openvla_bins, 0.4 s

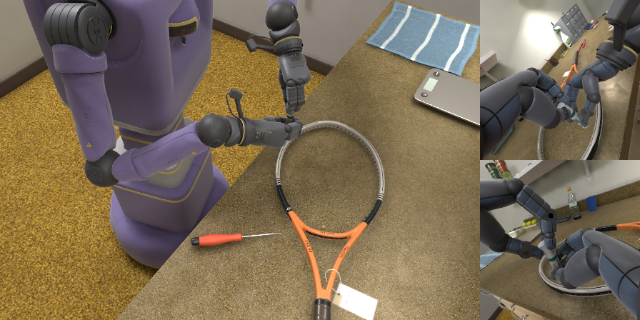R 117 -90 950, 51 -28 81, 84 39 -39, 8, tips 17 29 105, 26 52 106, 7 52 106. L 119 -127 916, 8 83 56, -26 -52 81, 4, tips 18 -28 105, 26 -48 106, 7 -48 106. Camera 777, 0 -62 -78

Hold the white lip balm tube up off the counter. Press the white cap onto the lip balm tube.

128 128 128 128 128 128 0 128 128 128 128 128 128 128 128 128 128 131 128 150 123 132 0 128 128 128 128 128 128 128 128 128
